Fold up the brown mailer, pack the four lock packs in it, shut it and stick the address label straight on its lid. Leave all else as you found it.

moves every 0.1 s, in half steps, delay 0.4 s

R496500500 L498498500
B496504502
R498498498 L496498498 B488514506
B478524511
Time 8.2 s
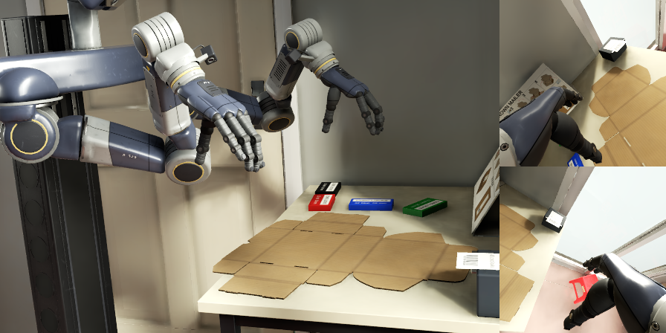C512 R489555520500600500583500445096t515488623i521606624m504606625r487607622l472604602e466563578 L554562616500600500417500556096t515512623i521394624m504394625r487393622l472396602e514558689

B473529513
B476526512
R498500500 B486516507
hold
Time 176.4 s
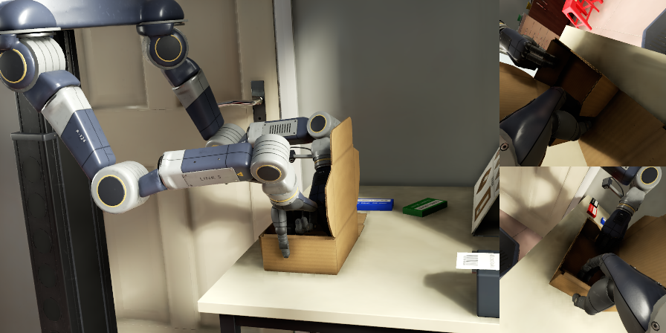C512 R514611566500600501537499593031t515527624i524572626m506573626r490540564l479539558e436572559 L541619613529596500547486587000t517460624i521446626m503451622r490459566l478461560e483578680

Ri499496499m500496499
Ri499496499m500497499
hold
hold
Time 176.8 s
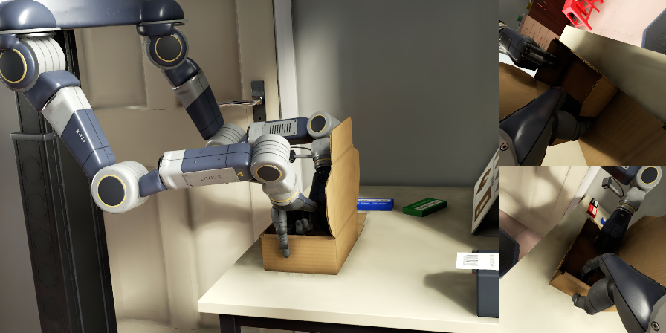C512 R514611566500600501537499593027t515527624i524568626m506570626r490540566l478539560e436572559 L541619613529596500547486587000t517460624i521446626m503451622r490459566l478461560e483578680

Ri500497499m500498499
hold
R500500498504500498500t500504500i500499500m500499500
R498500494512500495500m500500501
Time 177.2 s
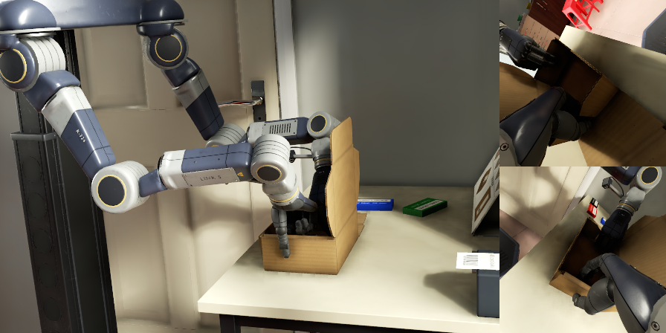C512 R514611566500600501537499593025t515527624i523567626m506568625r490540566l478539560e436572559 L541619613529596499547486587000t517460624i521446626m503451622r490459566l478461560e483578680

R498500492520500493500t500504500i500501500m500501500
R498500492526500491500t500504500i500499500
R498500494527500489500t499501500m500498499
R498500494529500488500t500510497i499492498m500493498r500500499l500500499
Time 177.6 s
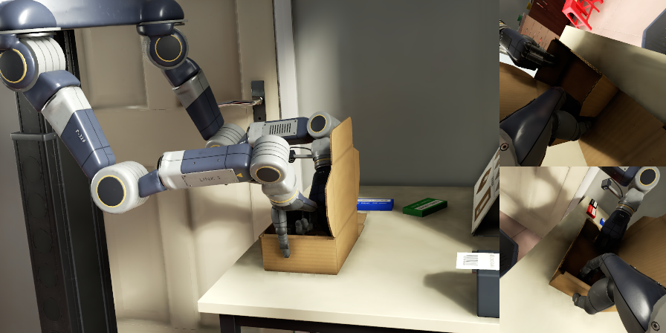C512 R514611566501600503537497593023t515528624i524566625m506567625r490540566l478539560e436573559 L541619613529596499547486587000t517461624i521446626m503451622r490459566l478461560e483578680

R498502494527500489500t502524490i498485495m499486495r500500497l501500497
R500504496525500489500t505537480i497478492m499480491
R500506498526500491500t505535480m499482491r500500497
R500508500524500491500t505532482i498485494m499486493r500500497l501501497
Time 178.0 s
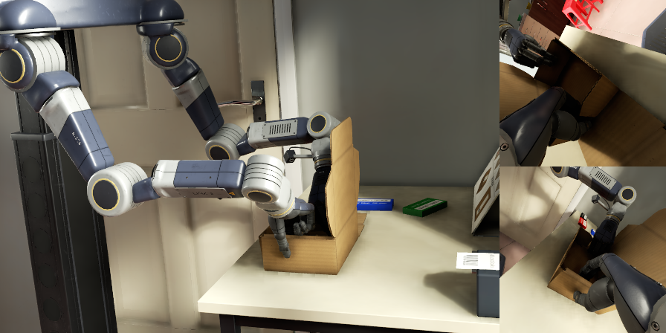C512 R514611565509597523536476590021t515532624i524567626m506568625r490540566l478539560e435573558 L541619613529596500547486587000t517461624i521446626m503451622r490459566l478461560e483578680

R502510502520500491500t505530484i498484493m499485493
R502512502518500493500t505529484r500500497
R502518504514500495500i498483493m500484492r500500497l500500498
R502526506510500497500t505527486l500500498
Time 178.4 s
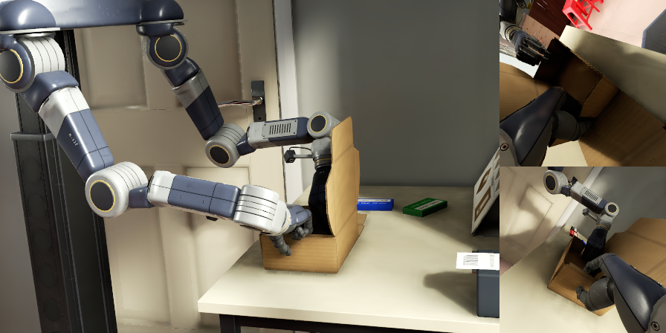C512 R514611564516590541534456583003t515541621i522559624m506560623r490540562l479539557e434573556 L541619613529596500547486587000t517461624i521446626m503451622r490460566l478461560e483578680

R502532508498500502500
R503536512484500509500t504527485i498481493r499501498l500501498
R503540514477498513500
R503540516471498516500
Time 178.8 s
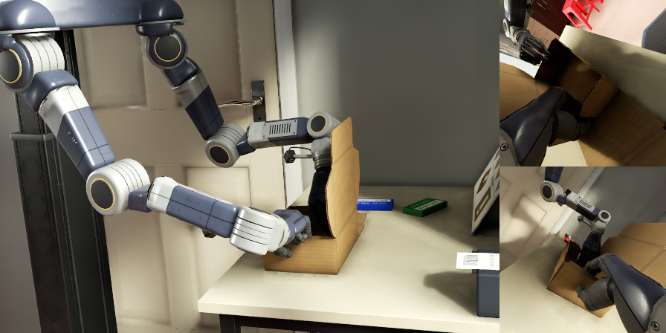C512 R514613564521583551531445577004t516543620i523562624m506562624r491540559l479540554e436571554 L541619613530596500547486587000t517461624i521446626m503451622r490460566l478461560e483578680

R503540520469498516500
R503542522467498518500r500502500l500501500
R503544522467498520500
R503546524467498522500
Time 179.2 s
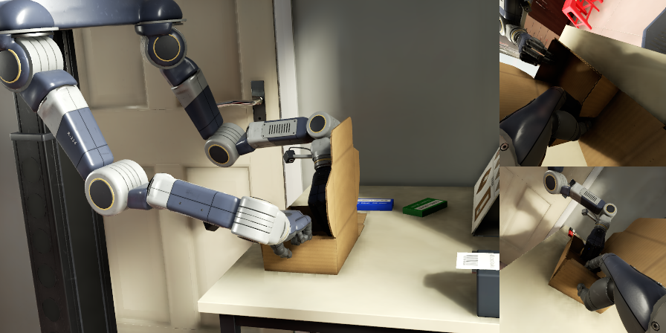C512 R514614563518590540533456584001t517547618i524563624m507563624r490541556l479541551e435572555 L541619613530595500547486587000t517461624i521446626m503451622r490460566l478461560e483578680

R503548524467498522500
R503550524469496522500
R501550522477496519500
hold
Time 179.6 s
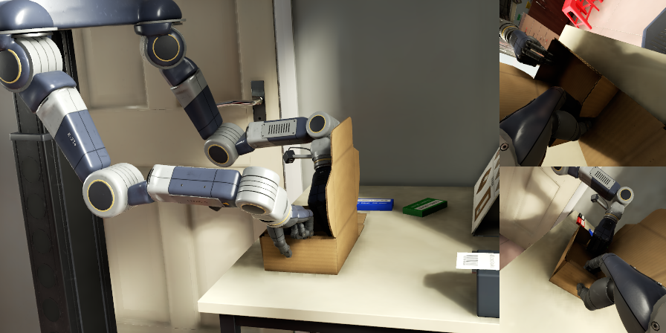C512 R514613563512597520537477590002t518546618i525563625m508564624r491541552l478542551e434573557 L541619613530595500547485587000t517461624i521447626m503451622r490460566l478461560e483578679

hold
R503544520501494510500
R505538522508492506500
R505532520508494504500
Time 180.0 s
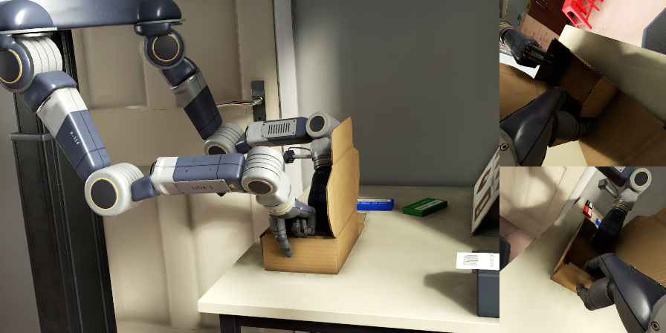C512 R515613563506600506540492591002t518545619i525562624m508564624r491540548l478542551e434573558 L541619613530595500547486587000t517461624i521447626m503451622r490460566l478461560e483578680

R503526518506494506500
R501526516502494506500t502524487m498483492r499503506
Lm501504498
hold
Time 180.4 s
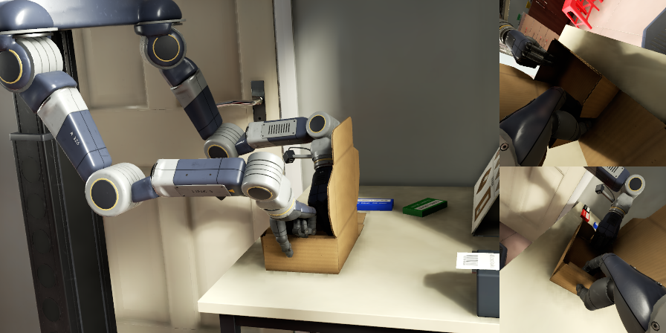C512 R515613564509599513538485591002t518545619i525562624m507563624r491540550l478542551e435573558 L541619613530595500546486587000t517461624i520447626m503452622r490460566l478461560e483578680

hold
Rt502523487i501510500m501510500 Lm501505498
Ri500508499m501508498
Ri499508499m502508498
Ri499508498m502508497
Ri500510498m503510498
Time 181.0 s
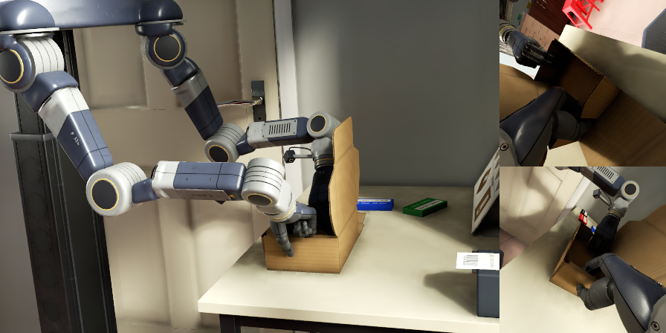C512 R515613564510598517537481591002t517545619i524562625m507563624r491541551l478542551e435573558 L541619614530595500546486587000t518461624i520447626m503452622r490460566l478461560e483578680

Ri502511499m502513500
Ri505512501m500511503
hold
hold
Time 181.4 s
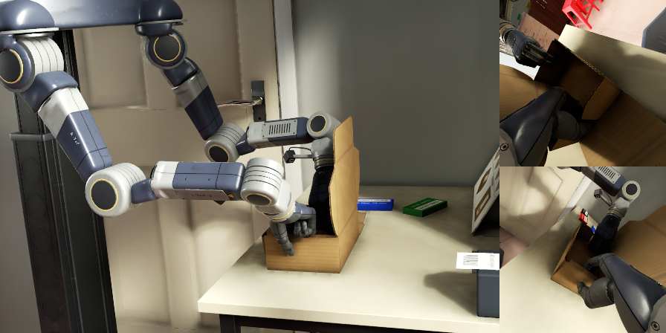C512 R515613563510598516537481591009t517549618i524572624m509574623r490542553l478542551e434573558 L541619613530595500546486587000t518462624i520447626m503453622r490460566l478461560e483578680

Ri498490501m498487500
Rm498485499
Rm498484498
Ri499496500m498484497
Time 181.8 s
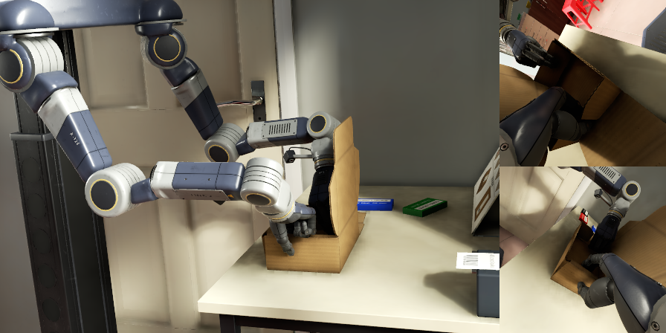C512 R515613563511598516537481591023t517549618i528587624m510588624r490542553l478542551e434573558 L541619613530595500546485587000t518462624i520447626m503453622r490460566l478461560e483578680

Rm499485497
Rm499489498
hold
hold
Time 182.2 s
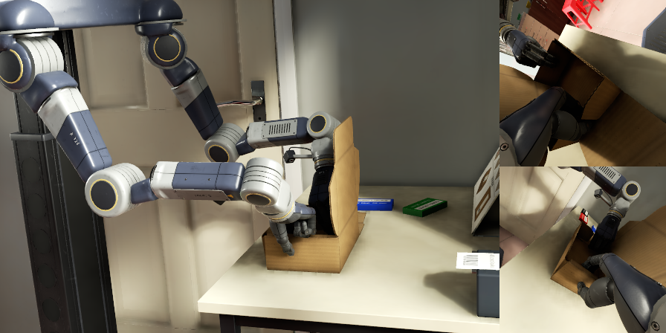C512 R515613563511598516537481591013t517549618i526578625m508577624r490542553l478542551e434573558 L541619613530595500546485587000t518462624i520447626m503453622r490460566l478461560e483578680

R505524524499496510500t498485506i498495501m499503502r500498513l501497508
R509526528501494510500t498484506i498492501
R507528526t499494503i498496500m499497500r500500511l501498506
R503530522t499486502i499493500m499493500r499503508
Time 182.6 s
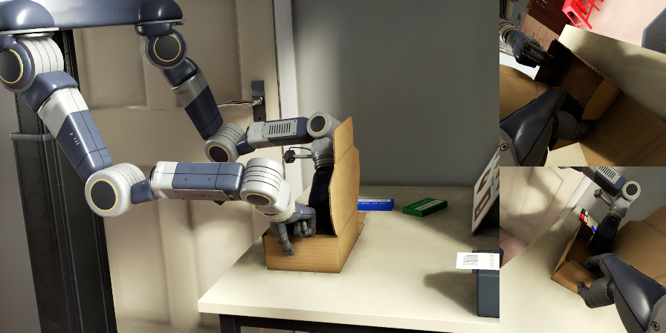C512 R515613563511598516537481591008t517549618i526577625m507569624r490542553l478542551e434573558 L541619613530595500546485587000t518462624i520447626m503453622r490460566l478461560e483578680

R501534520493496512500i499493500m500492500r499504508l500500501
R499538520489496515500i500495500m500492499r499504509 Lm501503498
R499542522483494517500i500497500r499505510 Lm501504498
R501546524479494519500i500496499m499492498r499506511
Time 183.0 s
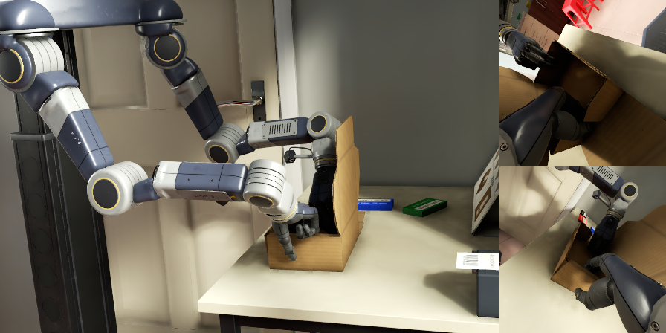C512 R516613564511598518536479591018t516538623i524571625m507572625r491536558l479539559e435573558 L542619614530595500546485587000t518462625i520447626m504454621r490460566l478461560e483578680

R501550526477494521500r499507512
R499552526475492523500i499495499m499490497r499508513
R497552524477492523500i499494499m499489497r498509514 Lm500504498
R497554524481492523500i499493498m499487496
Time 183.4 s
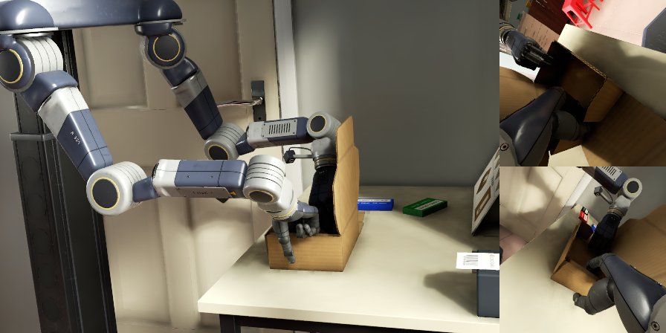C512 R517613564511599513537484591026t515528624i524569626m507570627r491535558l478539559e435573558 L542619614530595500546485588000t518462625i520447626m504454621r490460566l478461560e483578680

R497554524i499491498m499485495r498510515
Rm499484495r498511516
Ri498489498m499483494r498512516
Ri498489498m499482494
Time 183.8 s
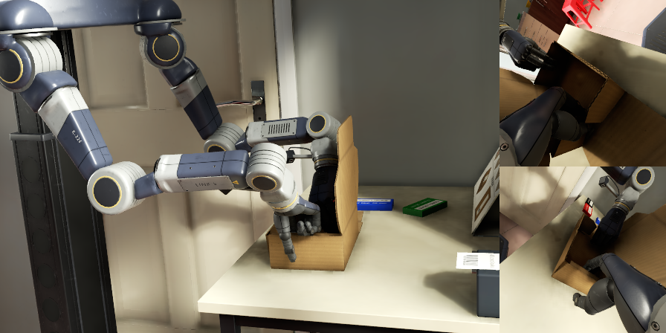C512 R517613564508600503539494592028t515528624i524570626m506572627r491535558l478539559e436573558 L541619614530595500546485588000t519462625i520447626m504455621r490460566l478461560e483578680

R497552524t500498501i498490498m499484494
R501544524491486518500i498490497m499483493
R507534522495484518500t500499500
R505524520493486518500m499483493
R501514518
R499508516i499491498m499484493
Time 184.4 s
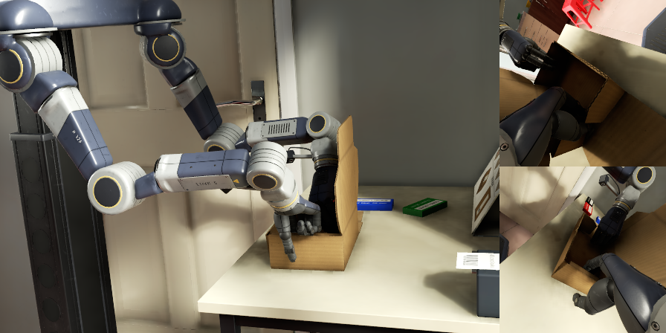C512 R517613565508600503539494592029t515526624i524569626m506571627r491535557l478539559e436573559 L541619614530595500546485588000t519462625i520447626m503456621r490460566l478461560e483578680

R498498506i500498499r499505507
R498494504i501504501m500494497
R498494504i501507502m500497498r500501503
R500496502i501507502m500499499r500498501
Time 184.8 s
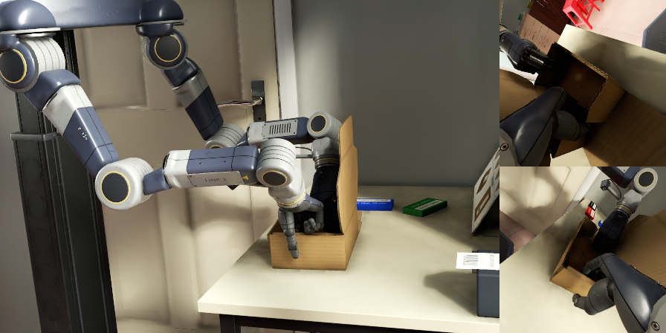C512 R519612567504600503534496594020t515526624i523561624m506561623r489544568l478539560e439571558 L542619614529596500546486588000t519462625i520447626m503456621r490460566l478461560e483578680

R500498500m500501500r501494495
Rm501502500r501493493
Rm501502501
Rm501502501
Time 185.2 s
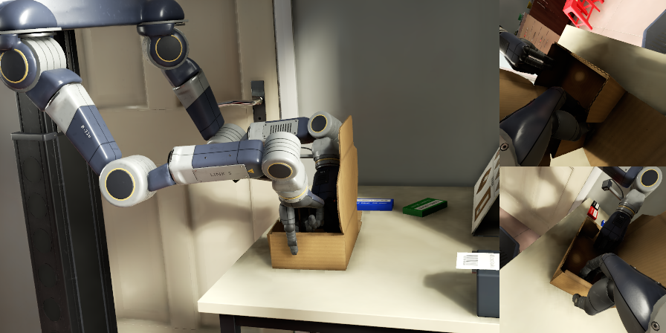C512 R518610568500600501533499594021t515526624i523565625m506559622r489548574l478539560e440570558 L542619614529596500546486588000t519462625i520447626m503456621r490460566l478461560e483578680

Rm500502502
Rm500503502r500500499
hold
Rm500502501
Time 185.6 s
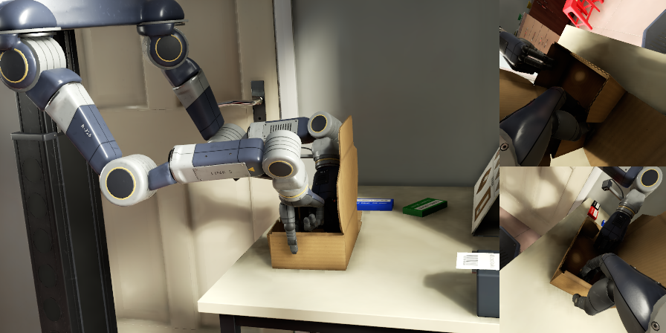C512 R518610568500600501533499595024t515526624i524567625m507563623r490541567l478539560e440569558 L542619614529596500546486587000t519462625i520447626m503456621r490460566l478461560e483578680

hold
Rt500504500i500496500
R500508500506498498500m500499500 L496526498
R500514502512496495500t500504500i500501500 L498526502
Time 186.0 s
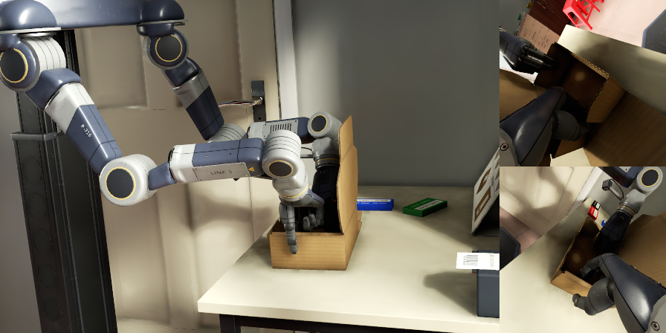C512 R518610568500600501533500595026t515526624i524567625m507567625r490540566l478539560e440569558 L542619614529596500546486587000t519462625i520447626m503456621r490460566l478461560e483578680

R500518500514496495500i500498499m500497499
R500520498512498495500t501515496i499492498m499491497r500500498l501501498 L500526504
R500524498t503529488i498483495m499484493r500500497
R498528498t505538480i497479493m499481491r500501498l501501497
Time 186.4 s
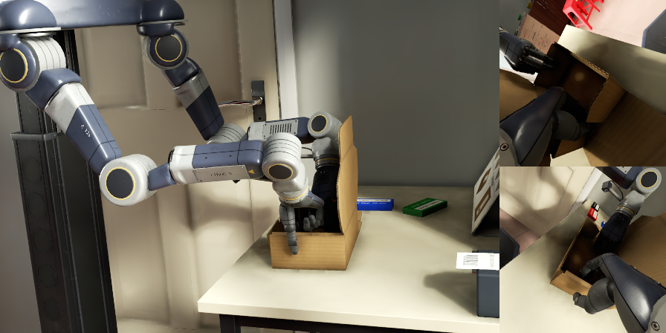C512 R518611568501600504532496595022t515529624i524565626m507568626r490540566l478539560e440569558 L542619614529596500547486587000t519462625i520447626m503456621r490460566l478461560e483578680

R498532500496502506500i498485494m499487494r500501498
R498534502492502508500t504532484i498490496m499492497r500501498l501500498
R498536504490502509500t503527488i499493497m499494498l500500498
R498538504489502511500t502520492i499496499m500497500r500500499l500500498
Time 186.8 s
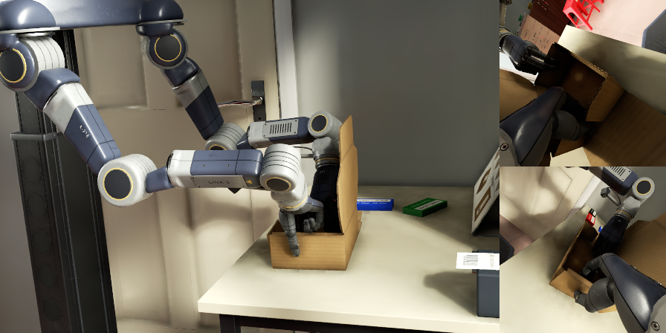C512 R519612569505599509529489595008t516534623i523557623m506558622r490542562l479540558e440569558 L542619614529596499547487587000t519461624i520446627m503455621r490460566l478461560e483578680

R498538506491502511500t501513496i500499500m501500501r500499499l500500498
R498536506494502508500t500508498i500501501m501502502r500499499l500501498
R498534504498502508500t500505499i500503501m500503502r500499499l500501498
Rt500504499i501504501m500504501r500499499l500501498
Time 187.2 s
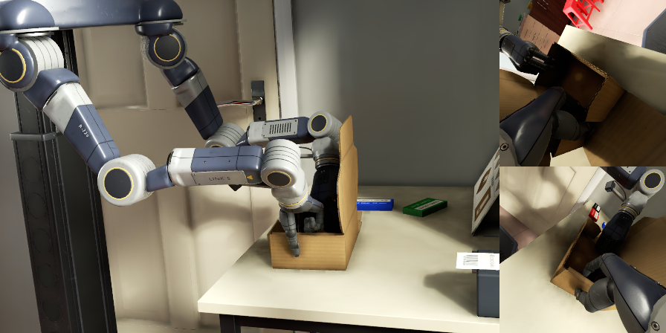C512 R519613569504600502530497595003t516536622i523555622m505555621r489545559l479540555e440569558 L542619614530596499547486587000t519461624i520446627m503455621r490460566l478461560e483578680

Rt500503499i501504501m500504501r500499501l500501499
Rt499499501i501505502m500504502r500497509l501499505
R494528498t499495501i500508502m500507502r500497511
R494528500506500506500t499486500i500515501m500514501r500497513
